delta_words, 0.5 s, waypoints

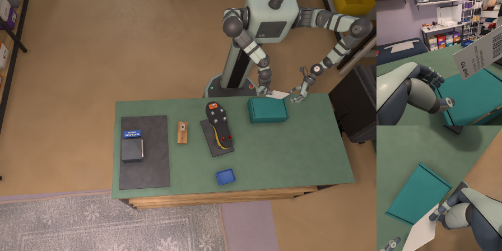R 519 1278 734, 80 59 -10, -56 80 19, 0, tips 7 43 100, 16 32 101, 5 38 53, -9 36 47. L 664 1332 751, -67 74 -5, -6 1 100, 34, tips 12 -16 104, 17 -62 106, 3 -62 106, -11 -63 102. Base. Camera 1492, 4 92 38, 100 -5 0

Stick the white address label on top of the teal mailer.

R left 8 down 68 near 18 tipaway 5 cw 15 tipleft 6t506503499i500499499m500500500r500500500 L right 0 tipaway 0t500500500i500500500r500500500 B500500500
